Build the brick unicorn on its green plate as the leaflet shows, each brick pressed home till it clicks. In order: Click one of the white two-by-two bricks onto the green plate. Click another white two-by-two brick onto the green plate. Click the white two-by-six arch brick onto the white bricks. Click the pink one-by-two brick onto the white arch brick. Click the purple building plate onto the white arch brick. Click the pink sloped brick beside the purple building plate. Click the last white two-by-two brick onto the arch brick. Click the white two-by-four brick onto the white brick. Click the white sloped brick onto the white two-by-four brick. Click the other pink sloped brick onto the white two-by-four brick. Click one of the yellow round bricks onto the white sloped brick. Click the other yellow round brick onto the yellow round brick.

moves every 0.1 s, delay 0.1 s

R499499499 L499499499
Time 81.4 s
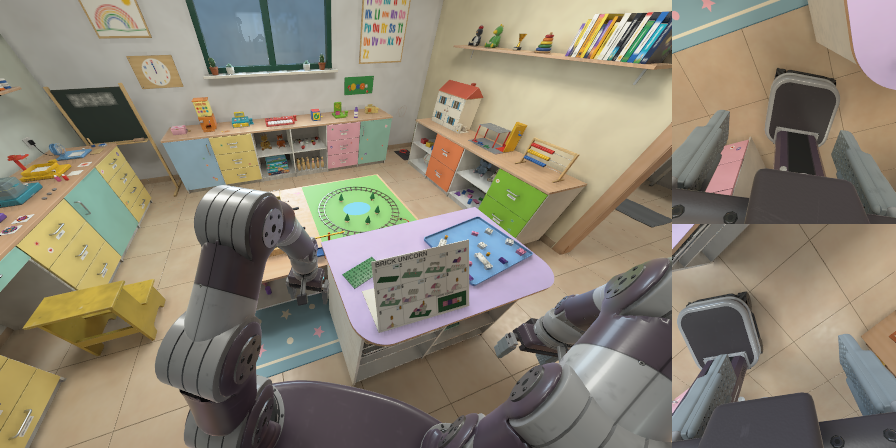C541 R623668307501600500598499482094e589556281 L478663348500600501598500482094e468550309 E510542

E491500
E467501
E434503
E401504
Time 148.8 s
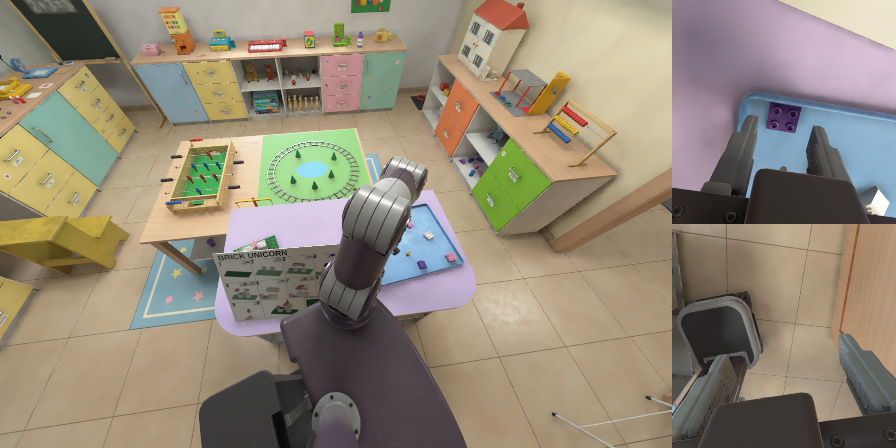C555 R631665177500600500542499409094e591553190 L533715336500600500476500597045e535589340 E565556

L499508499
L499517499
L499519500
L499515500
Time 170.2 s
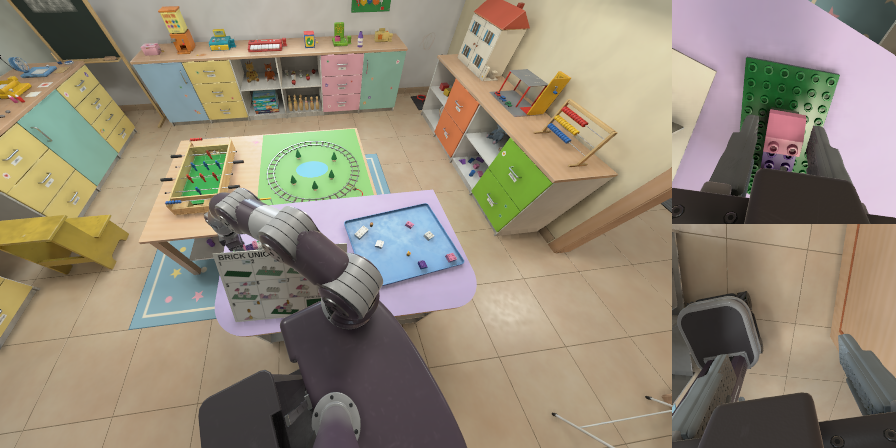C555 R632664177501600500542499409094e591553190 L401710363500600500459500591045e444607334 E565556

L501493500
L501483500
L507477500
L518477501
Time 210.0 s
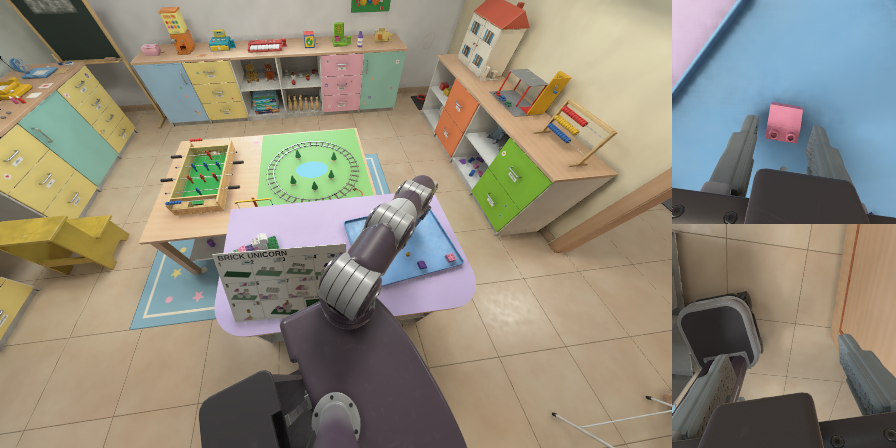C555 R631665177501600500542499409094e590553190 L587715402502600502575500434045e552621354 E565556

L500513500
L500514500
L500511499500500500500
L499506499
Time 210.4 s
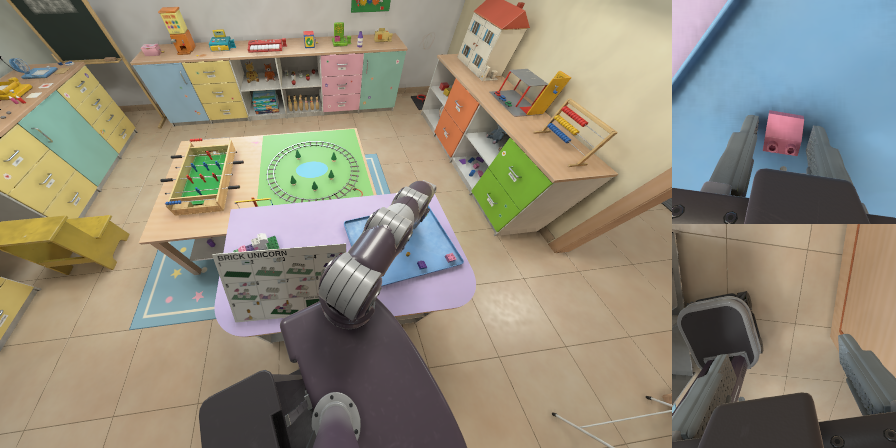C555 R631665177501600500542499409094e590553190 L587720402501600502575500434045e552627353 E565556

hold
hold
hold
L500499500500500500460
L500499500500500500460
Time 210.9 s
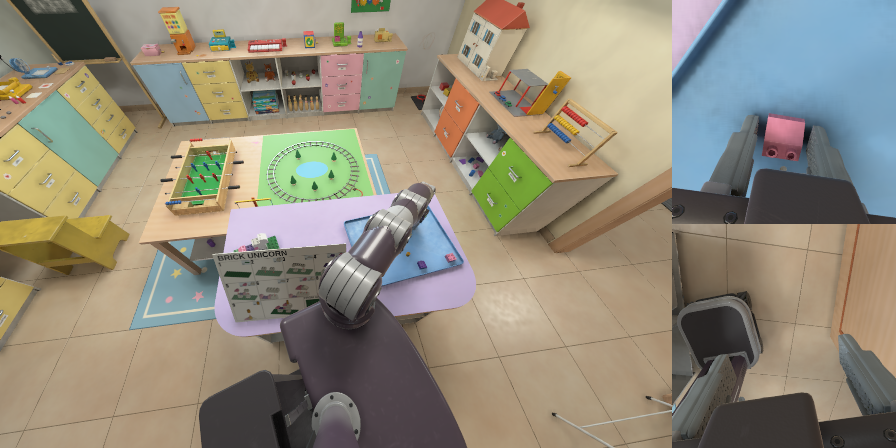C555 R631665177501600500542499409094e590553190 L587722402501600502575500434045e551629353 E565556

L499499499500500500466
hold
L499493499
L499483499
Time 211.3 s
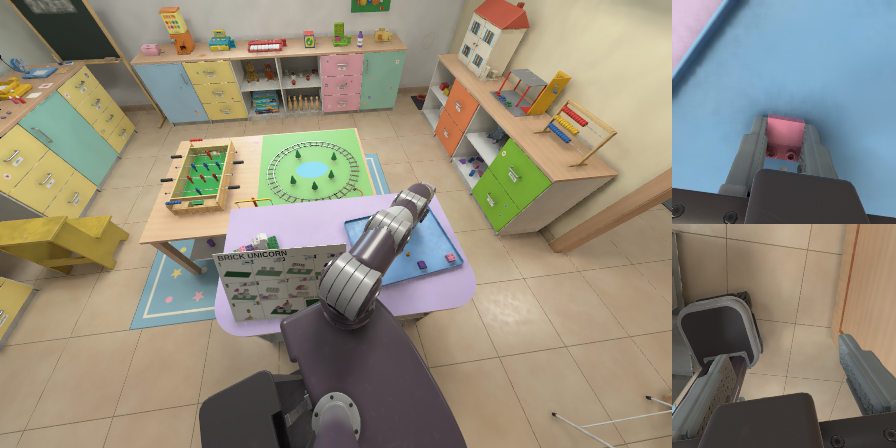C555 R631665177501600500542499409094e590553190 L587722402501600501575500434030e551630353 E565556

L495475499
L485473496499499501500
L472476494498495501500
L459482492498490501500
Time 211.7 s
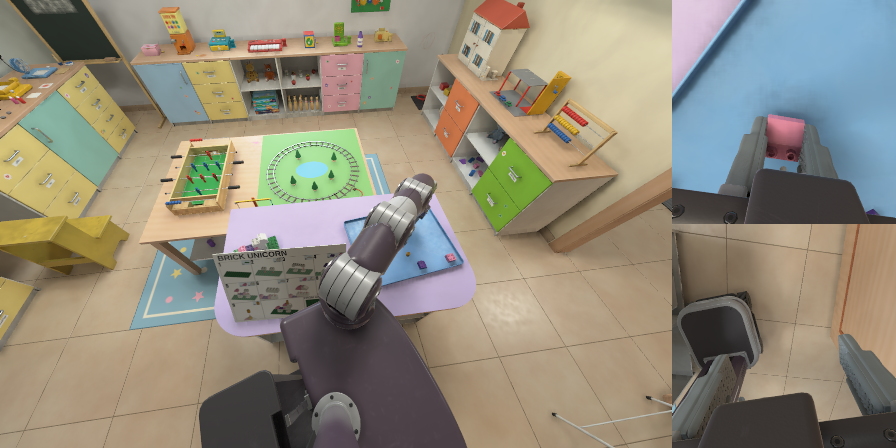C555 R631665177500600500542499409094e590553190 L585713402501600502575500434030e551616354 E565556

L451488490499485501500
L447491489499479501500
L446492489499475501500
L446493489499473501500
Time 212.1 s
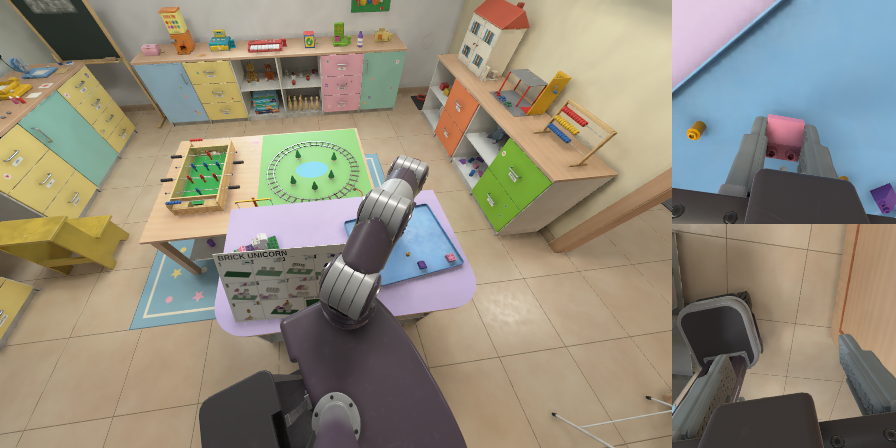C555 R631665177500600500542499409094e590553190 L566707398501600501588499452030e542600356 E565556

L446493489499473501500
L446492488500473501500
L446492489500473501500
L446493489499473501500
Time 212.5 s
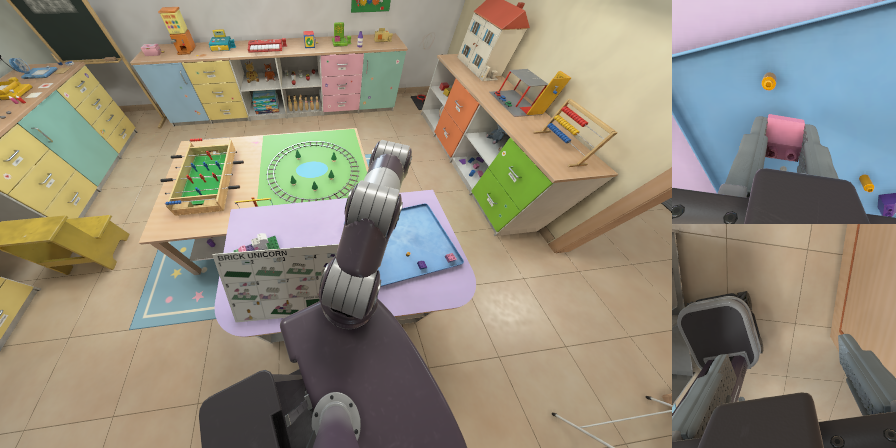C555 R631665177500600500542499409094e590553190 L543705394501600501600499490030e529590357 E565556

L447493489499473501500
L447493489500473501500
L446493489500473501500
L446493489499473501500
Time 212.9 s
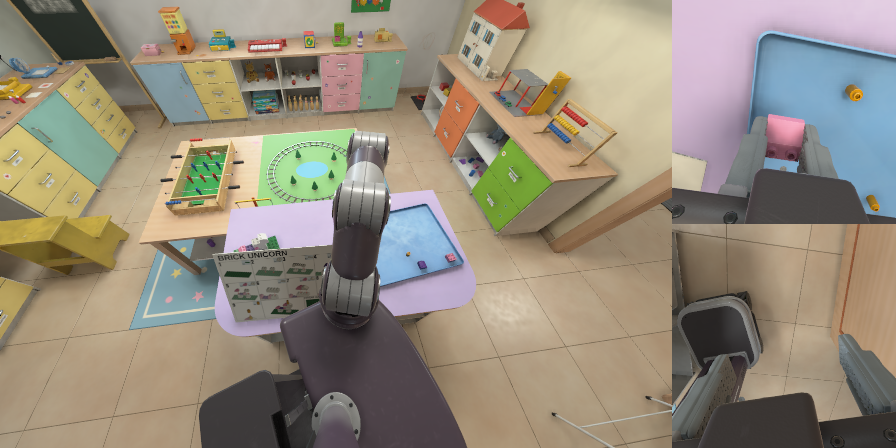C555 R632665177500600500542499409094e590553190 L520702389501600501595499530030e515584357 E565556

L446493489499473501500
L446493489500473501500
L446493489500473501500
L447493490499473501500
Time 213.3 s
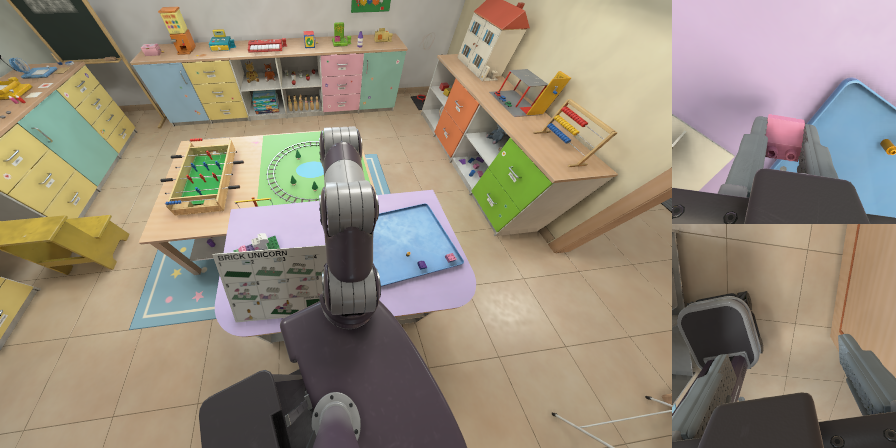C555 R632665177501600500542499409094e591553190 L497699385501600501576499565030e500580355 E565556

L447493490499473501500
L446493490500473501500
L446493489500473501500
L446493489499473501500
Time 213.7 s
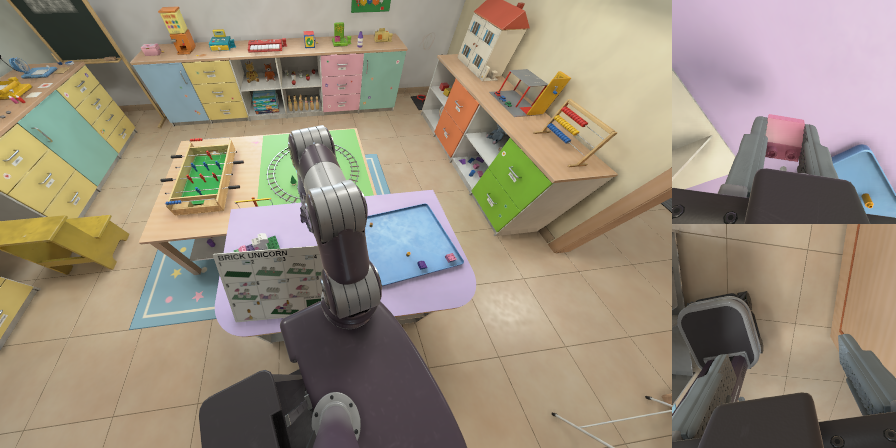C555 R632665177501600500542499409094e591553190 L475696381501600500545499589030e485578351 E565556

L446493489499473501500
L447494490500473501500
L447494490500473501500
L446493490499474501500
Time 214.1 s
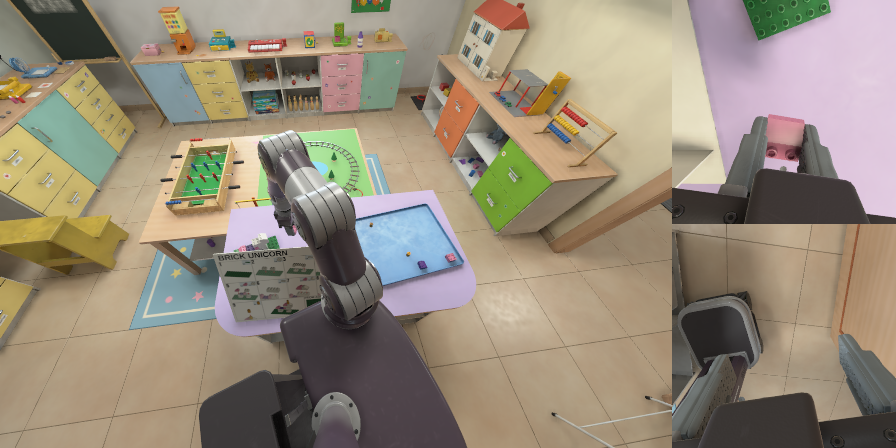C555 R632665177501600500542499409094e591553190 L452694376501600500506500600030e471578345 E565556

L446493489499475501500
L447494489500477501500
L450496490500482502500
L456499491499489502500
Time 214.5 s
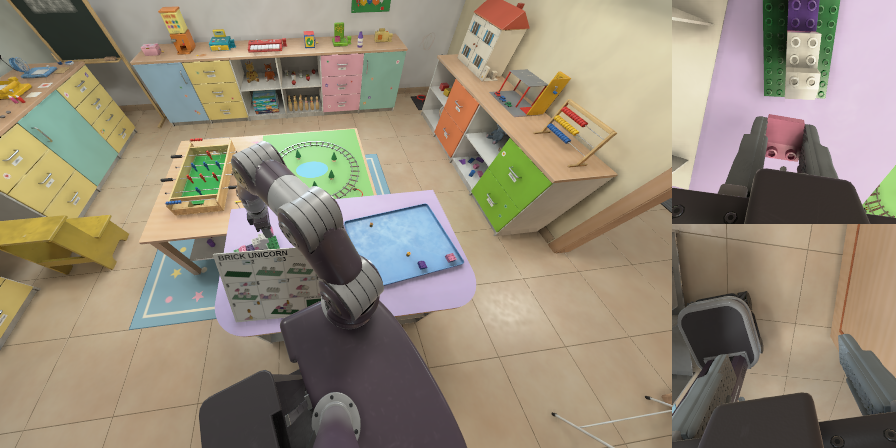C555 R632665177501600500542499409094e591553190 L429691372501600500469500595030e460581340 E565556

L469505494499495502500
L484512497500498502500
L494512498
hold
